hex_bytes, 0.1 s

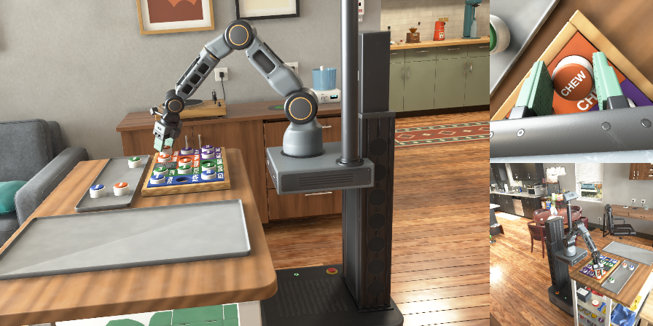R -337 425 1702, -35 91 23, 56 1 83, 44. Base. Camera 1291, -2 29 96, 100 7 0

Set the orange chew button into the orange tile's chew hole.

7F17FB824800800800A14800800800
